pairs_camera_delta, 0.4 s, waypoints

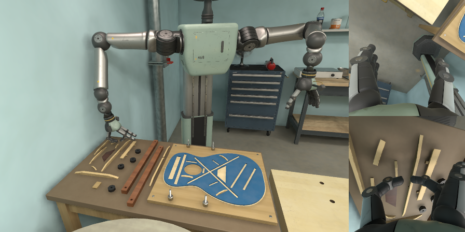R -333 156 1231, 25 89 40, 97 -21 -12, 13, tips 0 -16 129, 23 99 133, 0 14 131, -23 101 131. L 654 -57 1050, 3 91 42, -98 10 -14, 126, tips 0 76 145, 23 -74 147, 0 -74 147, -23 -74 147. Base. Camera 670, -3 -91 -41

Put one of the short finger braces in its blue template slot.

R: position x=-23 y=+5 z=+10 rotation rx=-0.1 ry=+6.4 rz=+2.8 grip=+1 thumb thumb_x=+0 thumb_y=+0 thumb_z=+0 index index_x=+0 index_y=+5 index_z=-4 middle middle_x=+0 middle_y=+0 middle_z=+0 ring ring_x=+0 ring_y=+2 ring_z=-2 | L: position x=+0 y=+0 z=+0 rotation rx=-0.1 ry=+0.0 rz=+0.1 | base forward=+0 left=+0 turn_left=+0.0
